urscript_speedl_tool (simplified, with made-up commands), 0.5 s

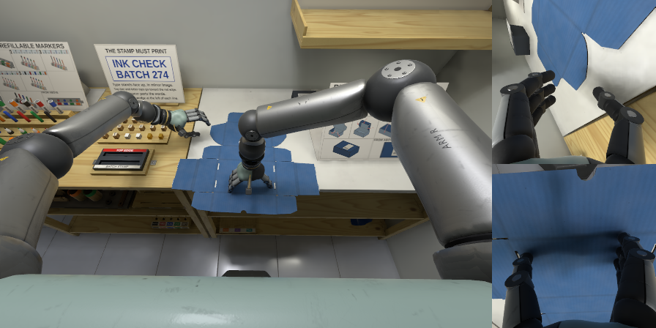R 16 653 356, -1 100 1, -100 -1 2, 126, tips 0 -77 144, 23 74 146, 0 75 146, -23 74 146. L -195 607 616, 69 64 34, -57 77 -28, 60, tips 0 40 145, 23 -38 147, 0 -38 147, -23 -38 147. Base. Head 1 55. Camera 670, 0 82 57, 100 0 0

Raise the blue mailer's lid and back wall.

right: speedl(in_tool([-0.053, 0.000, -0.046, -0.03, -0.25, 0.05]), a=5)
right: rq_move(0)
right: set_thumb([0.000, -0.014, -0.004])
right: set_index([0.000, 0.016, -0.005])
right: set_middle([0.000, 0.000, 0.000])
right: set_ring([0.000, 0.000, 0.000])
left: speedl(in_tool([0.000, 0.000, 0.000, 0.00, 0.00, 0.00]), a=5)
left: rq_move(134)
left: set_thumb([0.000, 0.000, 0.000])
left: set_index([0.000, 0.000, 0.000])
left: set_middle([0.000, 0.000, 0.000])
left: set_ring([0.000, 0.000, 0.000])
set_base([0.000, 0.000, 0.000])
set_head([0.00, 0.00])
